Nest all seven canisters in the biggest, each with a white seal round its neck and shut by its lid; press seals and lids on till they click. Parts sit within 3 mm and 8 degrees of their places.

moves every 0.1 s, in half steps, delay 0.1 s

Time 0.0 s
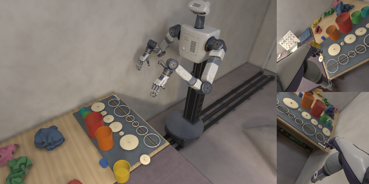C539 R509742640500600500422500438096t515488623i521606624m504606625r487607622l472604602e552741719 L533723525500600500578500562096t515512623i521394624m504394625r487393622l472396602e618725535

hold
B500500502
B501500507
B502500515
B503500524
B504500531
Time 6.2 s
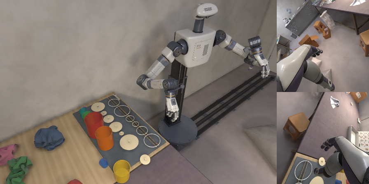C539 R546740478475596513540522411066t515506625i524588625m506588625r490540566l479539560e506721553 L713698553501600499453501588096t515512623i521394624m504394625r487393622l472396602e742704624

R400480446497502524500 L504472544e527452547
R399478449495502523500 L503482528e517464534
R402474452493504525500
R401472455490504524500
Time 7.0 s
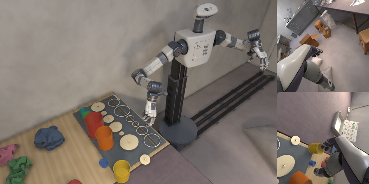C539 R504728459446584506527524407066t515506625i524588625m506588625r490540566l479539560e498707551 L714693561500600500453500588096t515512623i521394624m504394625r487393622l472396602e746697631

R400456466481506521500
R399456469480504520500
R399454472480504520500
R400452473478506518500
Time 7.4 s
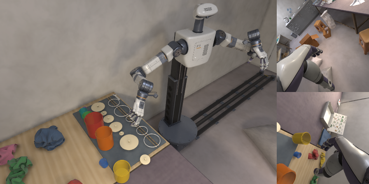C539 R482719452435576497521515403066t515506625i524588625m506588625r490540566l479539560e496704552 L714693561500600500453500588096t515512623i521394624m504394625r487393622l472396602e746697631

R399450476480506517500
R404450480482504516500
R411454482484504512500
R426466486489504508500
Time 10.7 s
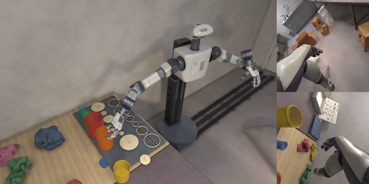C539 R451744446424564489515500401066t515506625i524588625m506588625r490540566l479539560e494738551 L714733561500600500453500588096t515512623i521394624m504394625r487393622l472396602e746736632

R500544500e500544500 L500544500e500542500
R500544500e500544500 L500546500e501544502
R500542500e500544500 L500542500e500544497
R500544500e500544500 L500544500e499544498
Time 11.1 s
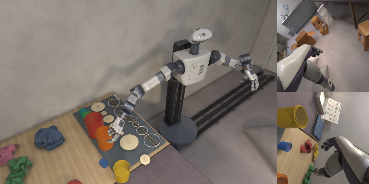C539 R451754446424564489515500401066t515506625i524588625m506588625r490540566l479539560e494749551 L714743561500600500453500588096t515512623i521394624m504394625r487393622l472396602e746747632

R500544500e500544500 L500544500e500544500
R500544500e500544500 L500546500e500544500
R500546500e500546500 L500546500e500546500
R500548500e500548500 L500546500e500546500
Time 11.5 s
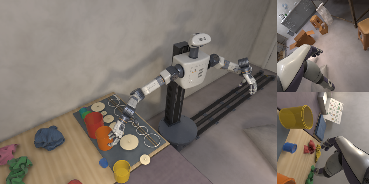C539 R451763446424564489515500401066t515506625i524588625m506588625r490540566l479539560e494758551 L714752561500600500453500588096t515512623i521394624m504394625r487393622l472396602e746756632

R500546500e500546500 L500544500e500546500
R500542500e500544500 L500542500e499544498
R500542500e500542500 L500542500e500544500
R500542500e500542500 L500542500e500542500
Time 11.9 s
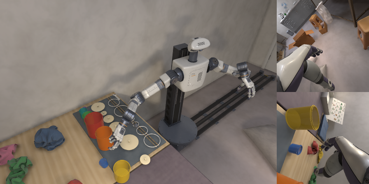C539 R451773446424564489515500401066t515506625i524588625m506588625r490540566l479539560e494767551 L714761561500600500453500588096t515512623i521394624m504394625r487393622l472396602e746765632

R500542500e500542500 L500542500e500542500
R500538500e500540500 L500538500e500540497
R500530500e499536498 L500530500e501536492
R500520500e499528498 L500522500e501526492
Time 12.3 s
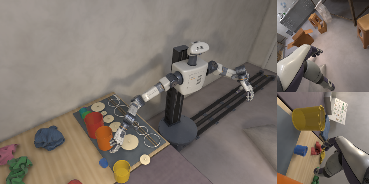C539 R451781446424564489515500401066t515506625i524588625m506588625r490540566l479539560e494775551 L714769561500600500453500588096t515512623i521394624m504394625r487393622l472396602e746774631

R500512500 L500512500e502514499
R500504500 Le500504500
hold
hold
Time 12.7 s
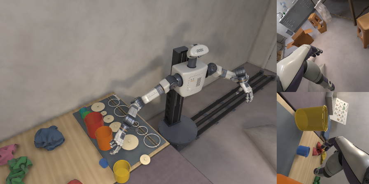C539 R451783446424564489515500401066t515506625i524588625m506588625r490540566l479539560e494777551 L714771561500600500453500588096t515512623i521394624m504394625r487393622l472396602e746775631

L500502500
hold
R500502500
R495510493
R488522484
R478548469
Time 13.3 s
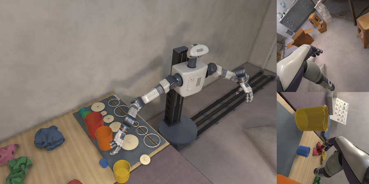C539 R450785444424564489515500401066t515506625i524588625m506588625r490540566l479539560e494776550 L714771561500600500453500588096t515512623i521394624m504394625r487393622l472396602e746775631

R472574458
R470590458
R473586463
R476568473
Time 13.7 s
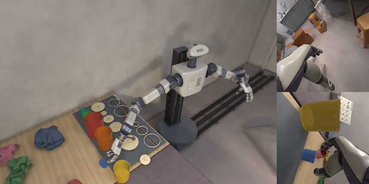C539 R444800437424564489514501401066t515506625i524588625m506588625r490540566l479539560e497774544 L714771561500600500453500588096t515512623i521394624m504394625r487393622l472396602e746775631

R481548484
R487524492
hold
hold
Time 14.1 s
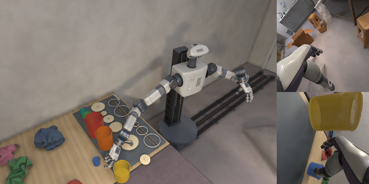C539 R441807434424564489514500401066t515506625i524588625m506588625r490540566l479539560e500775540 L714771561500600500453500588096t515512623i521394624m504394625r487393622l472396602e746775631

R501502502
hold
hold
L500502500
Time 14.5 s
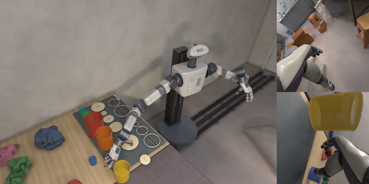C539 R442807435424564489515500401066t515506625i524588625m506588625r490540566l479539560e500775541 L714771561500600500453500588096t515512623i521394624m504394625r487393622l472396602e746775631

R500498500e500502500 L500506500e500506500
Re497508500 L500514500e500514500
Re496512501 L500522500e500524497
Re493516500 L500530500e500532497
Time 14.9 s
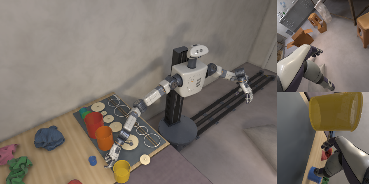C539 R442807435424564489515500401066t515506625i524588625m506588625r490540566l479539560e499777541 L714774561500600500453500588096t515512623i521394624m504394625r487393622l472396602e746778631

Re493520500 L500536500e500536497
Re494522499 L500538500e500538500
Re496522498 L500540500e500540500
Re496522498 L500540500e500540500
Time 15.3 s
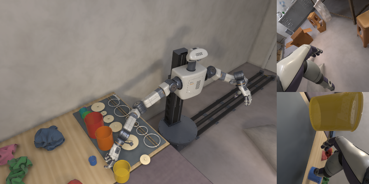C539 R442807435424564489515500401066t515506625i524588625m506588625r490540566l479539560e498781541 L714782561500600500453500588096t515512623i521394624m504394625r487393622l472396602e746786631

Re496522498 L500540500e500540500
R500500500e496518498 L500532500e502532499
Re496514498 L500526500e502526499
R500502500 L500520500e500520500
